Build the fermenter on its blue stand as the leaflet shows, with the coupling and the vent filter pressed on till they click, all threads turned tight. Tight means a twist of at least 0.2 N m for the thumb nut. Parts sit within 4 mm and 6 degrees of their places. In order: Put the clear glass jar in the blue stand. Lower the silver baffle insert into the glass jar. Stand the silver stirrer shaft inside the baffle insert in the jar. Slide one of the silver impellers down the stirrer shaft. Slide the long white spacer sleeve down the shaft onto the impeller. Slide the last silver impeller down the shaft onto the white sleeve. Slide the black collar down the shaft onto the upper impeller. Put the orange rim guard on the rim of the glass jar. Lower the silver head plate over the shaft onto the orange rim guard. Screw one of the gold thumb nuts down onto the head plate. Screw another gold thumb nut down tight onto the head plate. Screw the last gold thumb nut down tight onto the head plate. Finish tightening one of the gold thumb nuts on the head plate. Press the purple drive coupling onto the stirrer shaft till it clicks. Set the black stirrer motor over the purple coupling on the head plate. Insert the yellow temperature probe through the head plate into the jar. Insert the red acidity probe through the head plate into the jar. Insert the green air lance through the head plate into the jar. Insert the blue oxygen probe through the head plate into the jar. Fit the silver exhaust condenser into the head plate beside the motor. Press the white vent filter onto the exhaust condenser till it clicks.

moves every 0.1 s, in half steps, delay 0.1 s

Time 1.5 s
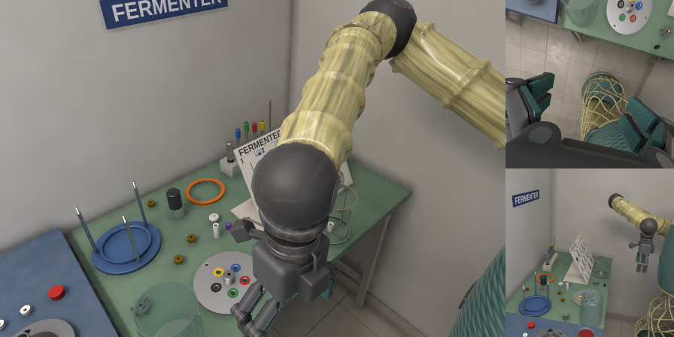C537 R507613316500600500578500563112e560546424

hold
R500496500
R500486500e500486500
R500472500e500470500
R500458500e500458500
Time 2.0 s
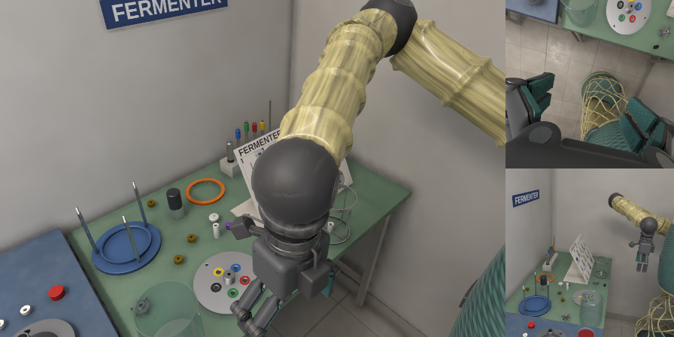C537 R507611317500600500578500563112e560545424

R501450499e501454499
R500450500e501454499
R500452500e500456500
R499456499e499458499
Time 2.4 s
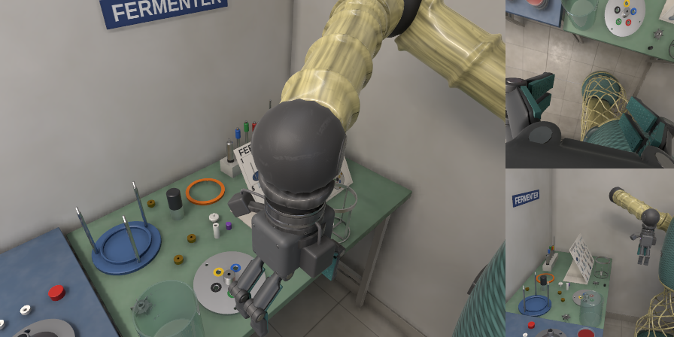C537 R507600317500600500578500563112e561535424

R499460499e499458499
R500458500e500458500
R500456500e500458500
R500460500e500458500
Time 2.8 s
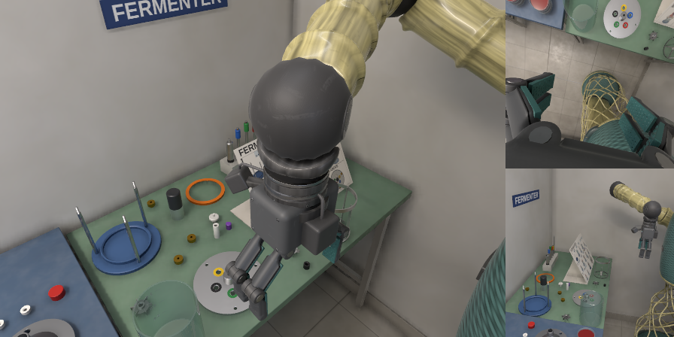C537 R507592316500600500578500563112e561526424

R501462499e500460500
R501460499e500460500
R500464500e499462501
R500474500e497468500
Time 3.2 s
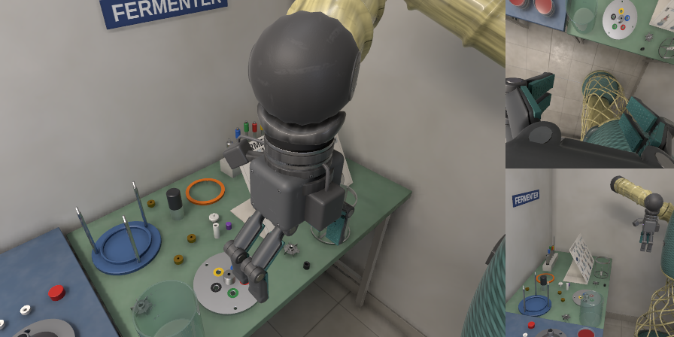C537 R507584316500600500578500563112e561517424

Re497484500
hold
hold
hold
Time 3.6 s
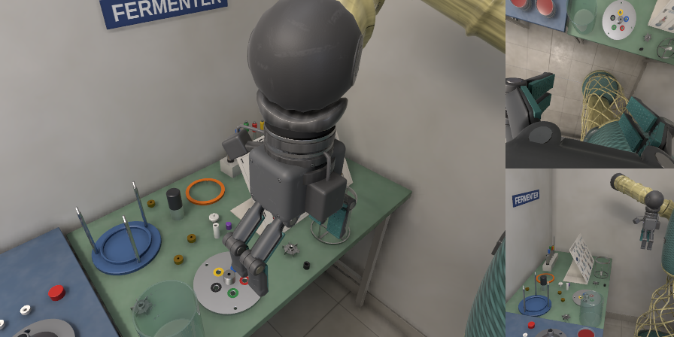C537 R507581316500600500578500563112e560513424

hold
hold
B505500509
R500498500 B513500525
R496500501 B521501542
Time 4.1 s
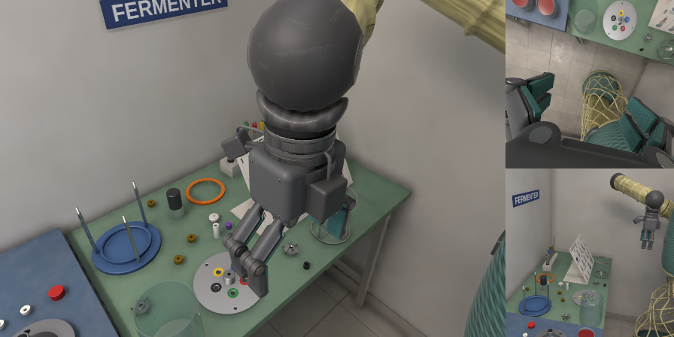C537 R507580315500600500577500564112e559513424

B528501555
R495502497 B533502562
B533502563
B530502558
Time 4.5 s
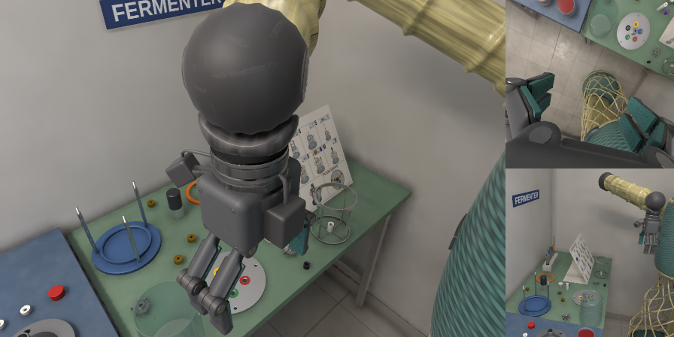C537 R496580308500600500567500574112e531513422

B524501546
B516501529
R505496502 B507500512
hold
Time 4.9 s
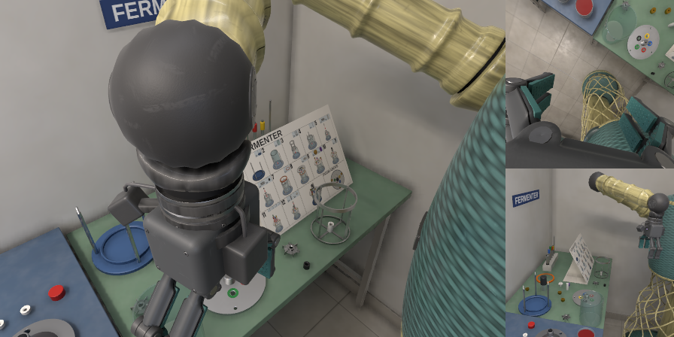C537 R487581299501600500556500583112e507513417

hold
hold
hold
hold
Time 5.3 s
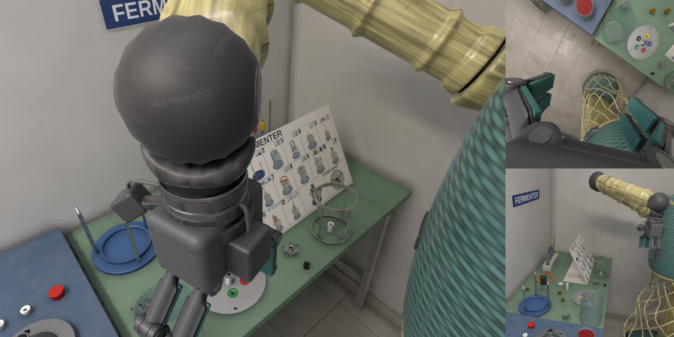C537 R488580299500600500556500583112e506513417

hold
hold
hold
hold
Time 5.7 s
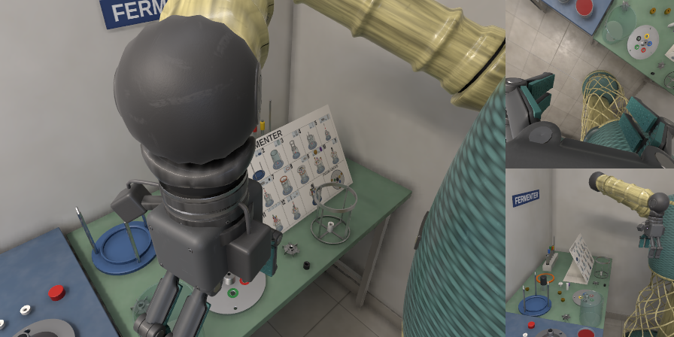C537 R488580299500600500556500583112e506513417

hold
R496502497499502503500
R489506496498504505500
R479512495499506507500
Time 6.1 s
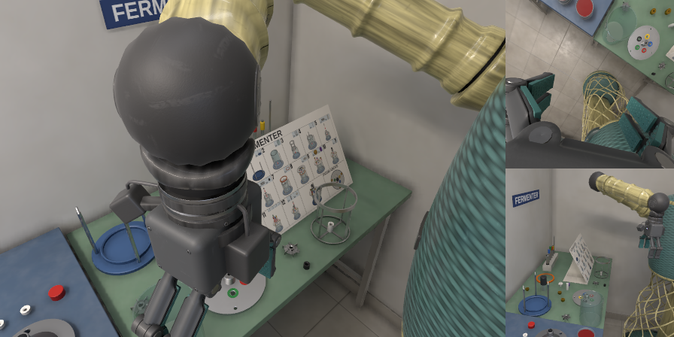C537 R487580298499600499556501583112e506513417

R472516494498508510500
R464518491496510513500e504486494
R457520490494512519500
R450522489493514521500
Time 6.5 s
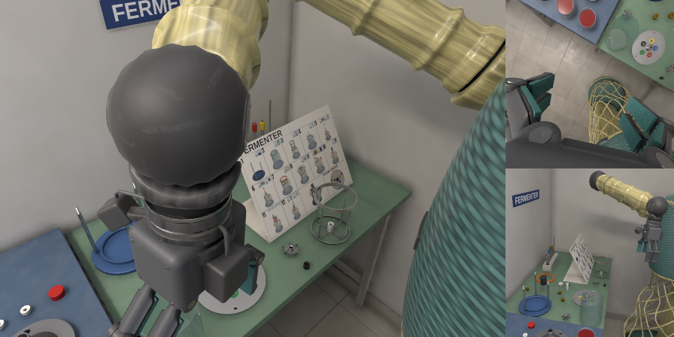C537 R480584297491600497561508579112e506511416

R443524488491516522500e503488492
R435526490490516525500e504482489
R432526489489514528500e504482489
R431524488486512530500e504482489
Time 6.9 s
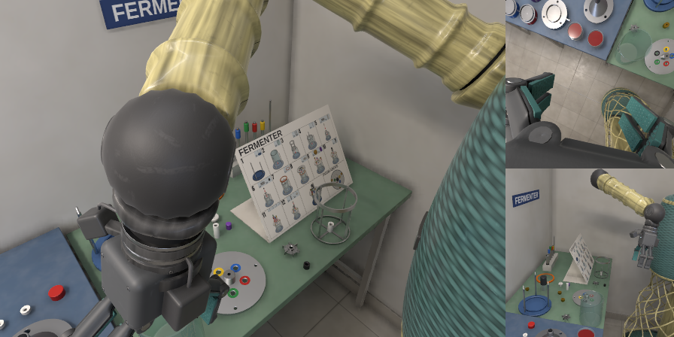C537 R467590295474596493567523570112e507509414

R428524489484510530500e505480488
R428522489484508530500e504478487
R430520490483504529500e505478484
R433518491481502530500e506478486
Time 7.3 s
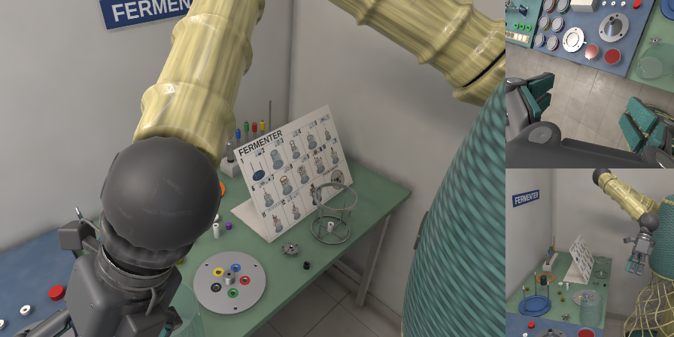C537 R452595292453587486565545561112e507505411

R438516493480498528500e506478486
R447518493481492525500e505478484
R454520494482488522500e507476483
R464522496484486517500e509476482
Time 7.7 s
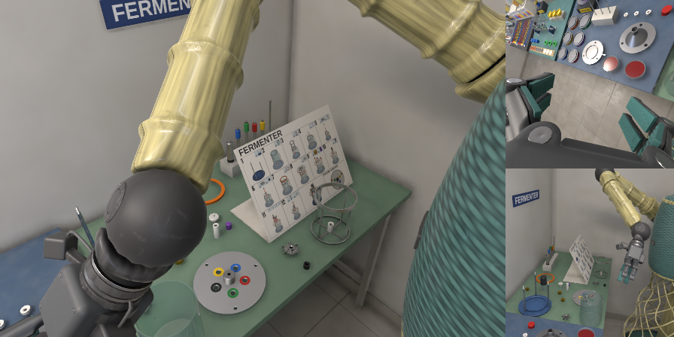C537 R440598291440576475555562556112e508500407

R473524500486482512500e509476482
R481526503488478508500e507478483
R491530504493474504500e505480479
R500536509497472499500e506480481
